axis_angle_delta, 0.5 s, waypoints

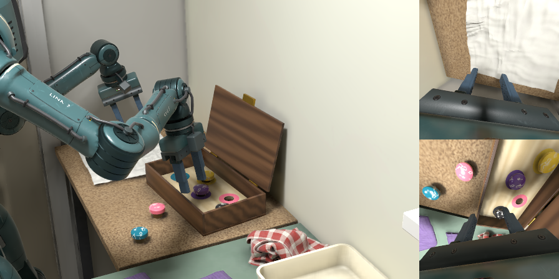R 476 -131 96, 15 -16 -98, 75 66 0, 58. L 428 309 79, 28 4 -96, -96 10 -28, 50. Base. Camera 122 -1456 841, 26 87 -43, 95 -30 -3

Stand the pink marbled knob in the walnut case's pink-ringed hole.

right position: -7.2 3.5 -0.9; rotation: -0.01 0.01 1.00 23.0
left position: 0.0 0.0 0.1
